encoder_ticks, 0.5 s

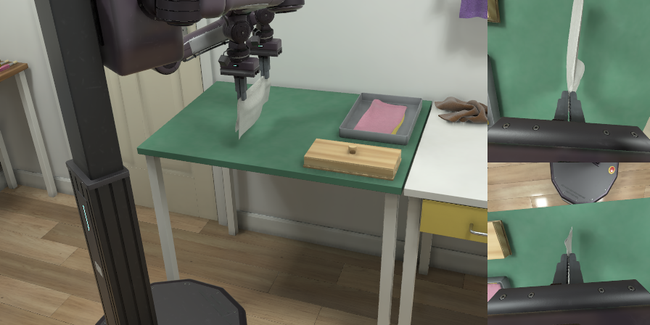R joints 82 -2 -105 82 -74 -6 142, 402 76 181, 0 0 -100, -53 85 0, 2. L joints 24 -4 -1 80 -15 -104 50, 563 173 182, -1 0 -100, -53 85 0, 2. Torso joints 851. Base. Camera -484 -1303 862, 47 74 -49, 82 -57 -7
2982,2029,853,2985,1203,1978,3664,2,2318,1999,2040,2958,1874,861,2612,2,851,0,0,2048

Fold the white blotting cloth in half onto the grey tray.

2987,2077,850,3001,1209,1980,3632,0,2357,1989,2007,2899,1891,879,2633,0,851,0,0,2048
